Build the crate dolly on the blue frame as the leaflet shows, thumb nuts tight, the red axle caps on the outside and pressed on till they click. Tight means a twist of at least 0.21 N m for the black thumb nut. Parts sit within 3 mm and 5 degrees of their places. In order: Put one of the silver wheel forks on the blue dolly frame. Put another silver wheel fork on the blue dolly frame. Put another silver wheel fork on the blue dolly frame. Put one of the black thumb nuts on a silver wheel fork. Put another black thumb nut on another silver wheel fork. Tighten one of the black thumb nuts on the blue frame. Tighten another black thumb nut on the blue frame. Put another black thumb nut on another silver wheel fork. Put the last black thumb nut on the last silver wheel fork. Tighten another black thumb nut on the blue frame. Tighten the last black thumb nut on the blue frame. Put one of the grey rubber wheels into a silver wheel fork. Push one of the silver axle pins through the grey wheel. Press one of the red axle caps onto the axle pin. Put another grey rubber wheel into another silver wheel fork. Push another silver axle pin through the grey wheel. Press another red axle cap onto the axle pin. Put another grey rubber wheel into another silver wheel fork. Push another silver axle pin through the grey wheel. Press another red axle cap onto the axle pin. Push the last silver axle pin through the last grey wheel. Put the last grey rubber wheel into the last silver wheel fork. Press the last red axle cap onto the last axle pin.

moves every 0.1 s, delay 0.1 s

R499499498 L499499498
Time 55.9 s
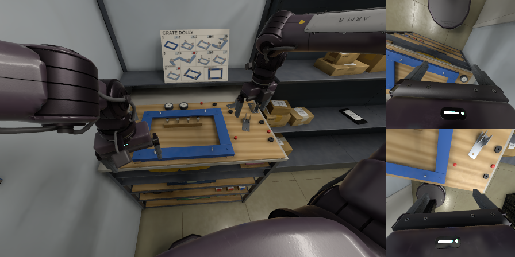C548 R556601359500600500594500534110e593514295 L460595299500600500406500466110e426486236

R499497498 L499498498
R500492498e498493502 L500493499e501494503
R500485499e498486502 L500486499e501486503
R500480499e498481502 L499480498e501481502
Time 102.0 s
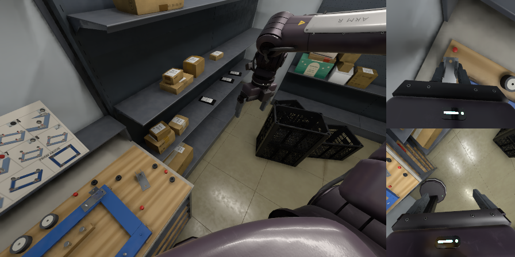C548 R557601359500600500594500534110e594514296 L294677207464593508520499598031e373562191

L528473510500473496500
L534488513500469496500e503495492
L538497515500467498500
L539499515499466499500
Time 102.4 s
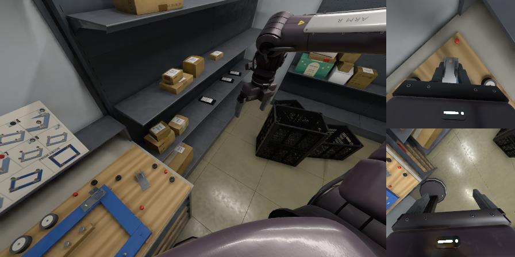C548 R556601359500600500594500534110e594514296 L306667211468595494479499598031e375552184

L539499513498467500500
L537500513498468501500
L533504511498470502500
L526509509498474503500
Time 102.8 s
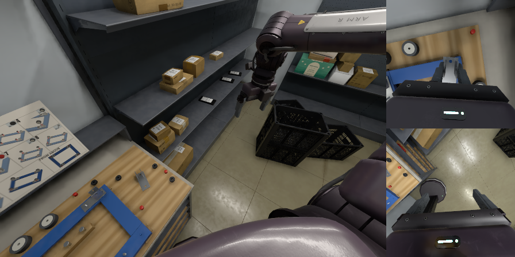C548 R557600359500600500594500534110e594514296 L322668217475594477435501576031e374554186

L516515505499483502500
L507517502499491501500
L503510499
L502502499
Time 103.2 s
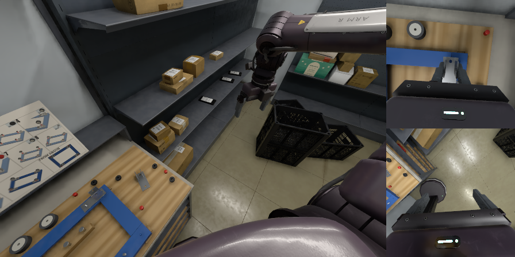C548 R557600359500600500594500534110e594514296 L327674219478593470419500559031e372560192

hold
hold
hold
L501499500
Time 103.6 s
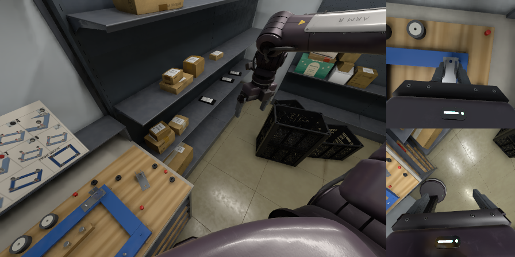C548 R557600359500600500594500534110e594514296 L327674219478593470419500559031e372561193

L498500502
L493502506
L490503508
L490503508
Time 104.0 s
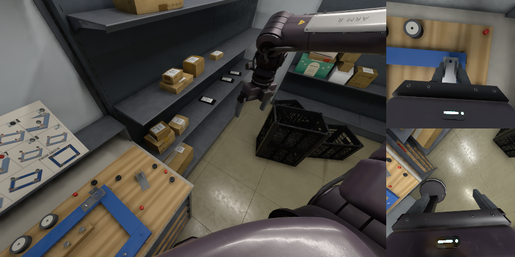C548 R556600359500600500594500534110e594514296 L325676221478593470419500559031e372562195

L491502506
L493502505
L496501504500499501500
L499501502
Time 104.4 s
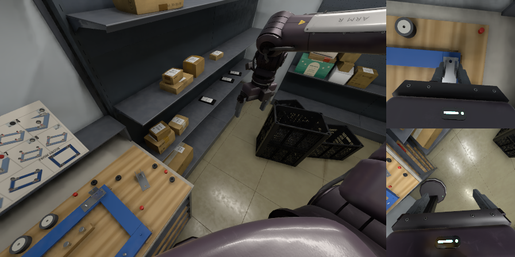C548 R557600359500600500594500534110e594514296 L321678224478593470419500559031e371565199

L500501500
L501502500
L501503500
L501503499
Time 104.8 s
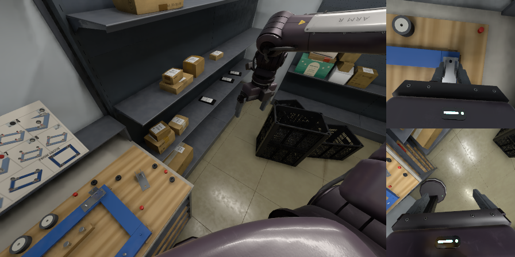C548 R557600359500600500594500534110e594514296 L320679224478593469419500558031e371567200

L502503499
L502502499
L501501499
hold
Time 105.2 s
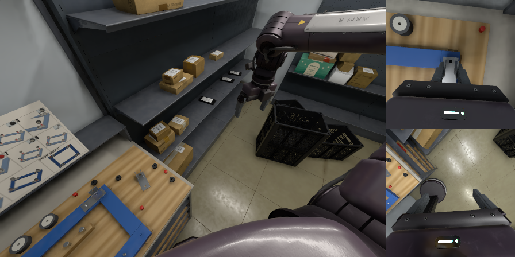C548 R557600359500600500594500534110e594514296 L320681224478593469419500558031e371568201

hold
hold
L502502500
L502505500
L502506499
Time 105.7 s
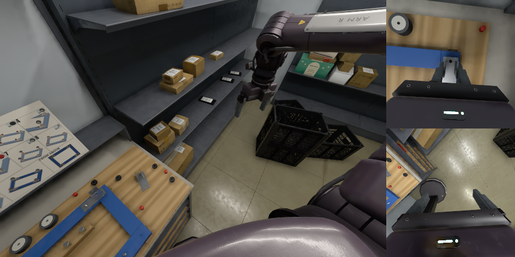C548 R557600359500600500594500534110e594514296 L320682224478593469419500558031e371568202

L501505499
L501504500
L501502499
hold
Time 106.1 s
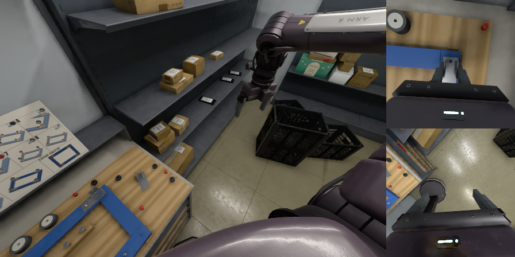C548 R557600359500600500594500534110e594514296 L320685224478593469419500558031e371570203

L501500499
hold
hold
L502501500500500500525
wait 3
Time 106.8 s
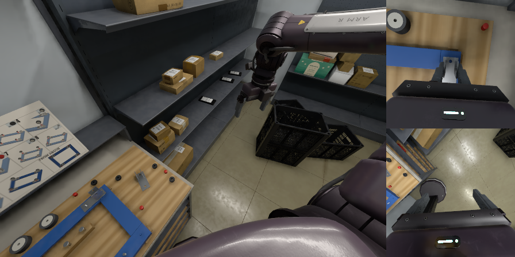C548 R556600359500600500594500534110e594514296 L320685224478593470419500558033e371570203

hold
hold
L501494498
L501485498
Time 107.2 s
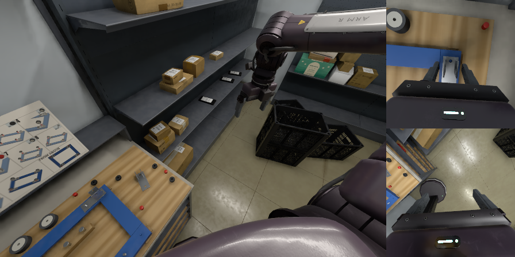C548 R557600359500600500594500534110e594514296 L320685224478593469419500558056e371571203

L502476501500502500500
L505470504500506498500
L515473514500511495500
L527483526499517492500
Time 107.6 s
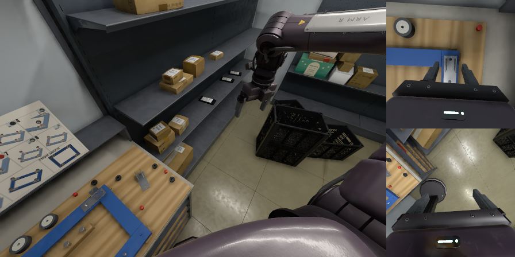C548 R557600359500600500594500534110e594514296 L322675225478593471423502563056e371565199

L535491536499520492500
L538495538499519492500
L539497539499518493500e498505515
L538499538500517494500e498506518
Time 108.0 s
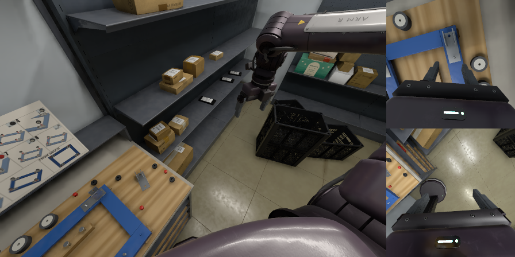C548 R556600359500600500594500534110e594514296 L336671241482595475445511583056e371564199

L538499537500517494500e498506522
L538499536500517494500e499508523
L537499538500516494500
L538500537500516494500
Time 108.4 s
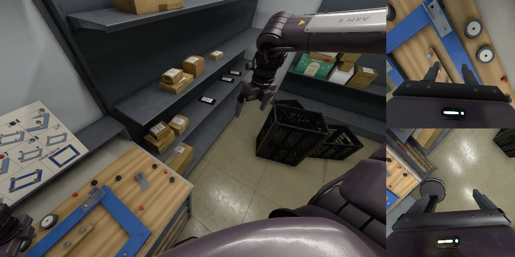C548 R556601359500600500594500534110e594514295 L353671258485597480469515594056e370567207

L538499538501516495500
L537499537501516495500
L537499537501516495500
L538499537501515495500e506504537
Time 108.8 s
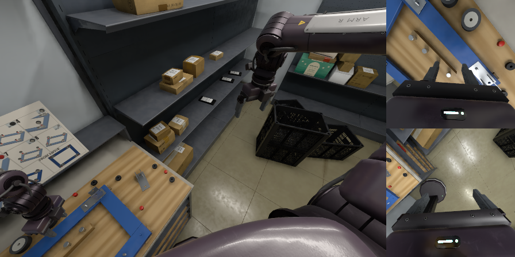C548 R556601359500600500594500534110e594514295 L369671275488598484495516599056e371572218

L538499538501516496500e507496541
L537499538501516496500e509494541
L537499537501516496500e512496540
L537499537502516496500e515500539
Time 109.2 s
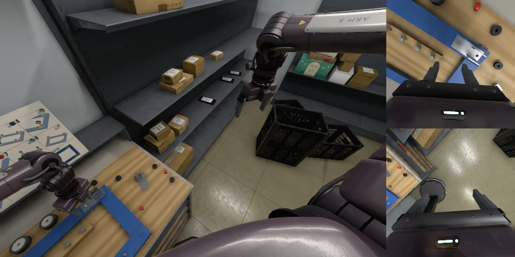C548 R556601359500600500594500534110e594514295 L386671292491599488520514597056e374571234

L537499537502517496500
L537500536502517496500
L537500537502517496500
L536500537502517497500
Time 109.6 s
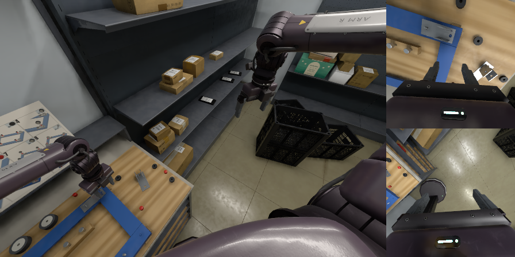C548 R557601359500600500594500534110e594514295 L402671309494599492545510589056e381572250

L537501538503518497500
L537503537503519497500
L534506534503520497500
L529510529504520497500
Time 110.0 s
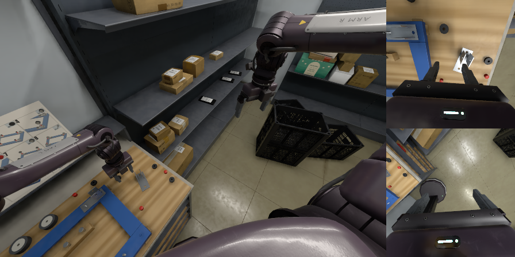C548 R556601359500600500594500534110e594514295 L418673326497600496569505573056e392574264

L520514520503516497500
L509517508502509498500
L502514501501504499500
L499506498501501500500
